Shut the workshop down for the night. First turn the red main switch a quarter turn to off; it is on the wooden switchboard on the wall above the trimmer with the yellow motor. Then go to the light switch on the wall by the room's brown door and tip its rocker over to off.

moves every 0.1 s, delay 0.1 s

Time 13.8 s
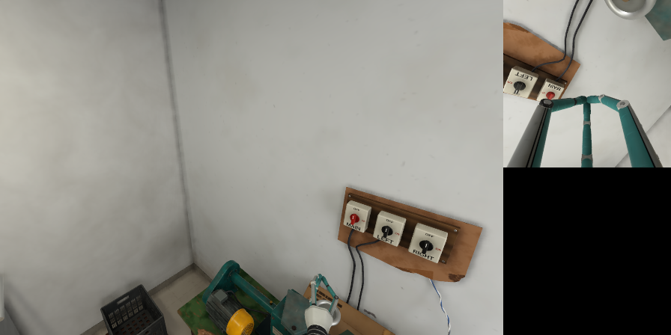C521 R565676409532500595405503532000t500494700i504502701m495503701e613651293

B487504518
B482505526
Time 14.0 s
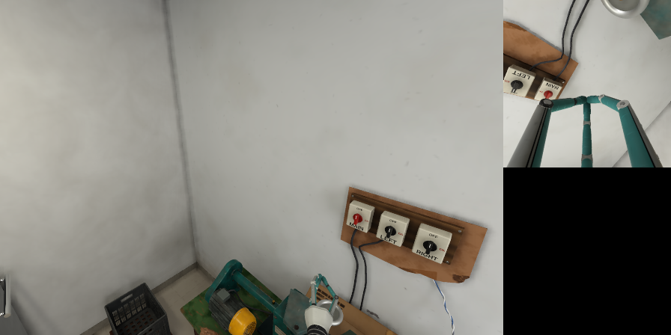C521 R564676409532500595405503532000t500494700i504502701m495503701e613651293

B477506534
B472507540
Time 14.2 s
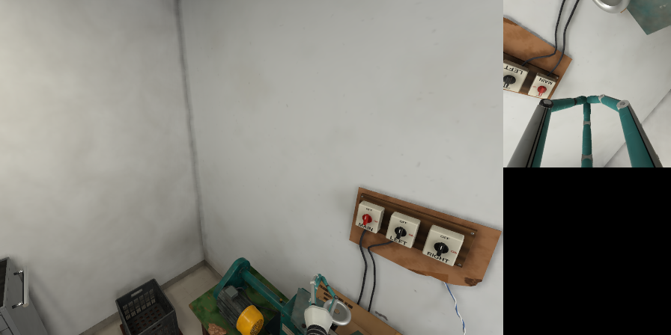C521 R564676409532500595405503532000t500494700i504502701m495503701e614651293

B467509547
Ri493496496 B463509554
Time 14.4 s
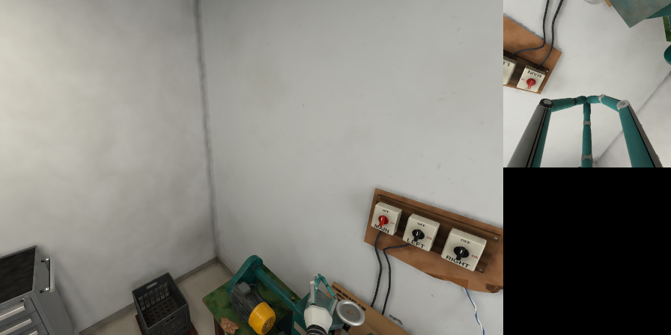C521 R564676409532500595405503532000t500494700i504502701m495503701e614651293

B459510560
B455510565
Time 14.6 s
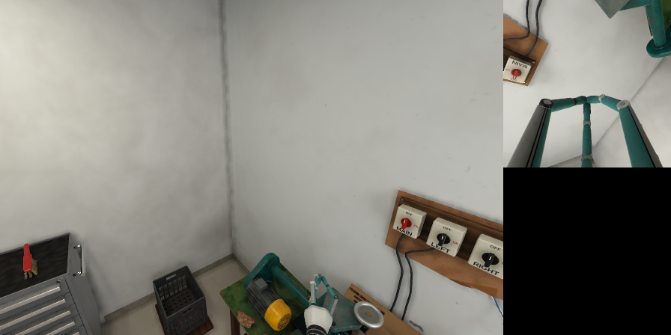C521 R564676409532500595405503532000t500494700i504502700m495503701e615651292

Rm507496496 B451511569
B448511574
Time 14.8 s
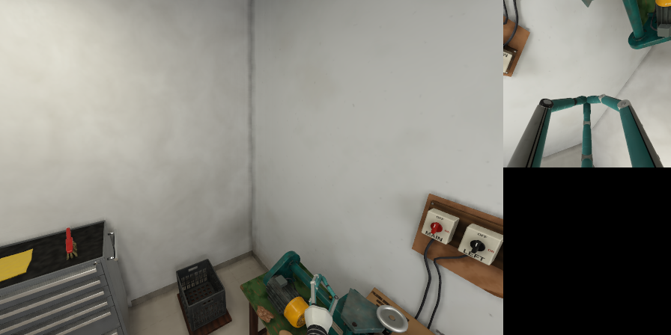C521 R565676409532500595405503532000t500494700i504502700m495502700e613651293

Rm506496497 B445512578
Rt500504498i494496497 B443512581
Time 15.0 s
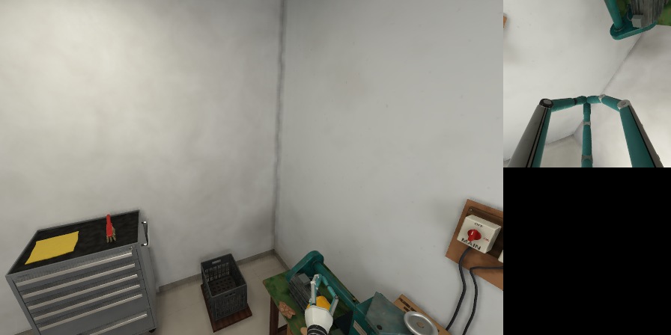C521 R565676409532500595405503532000t500494700i504502700m495503700e617651292

B442513583
B441513585
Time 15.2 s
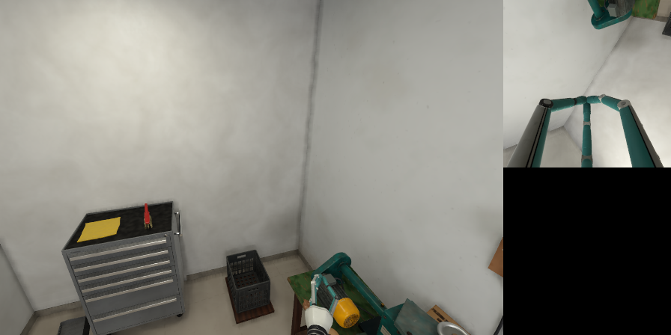C521 R565676409532500595405503532000t500494699i504502700m495502700e614651293

B440513586
B439512587
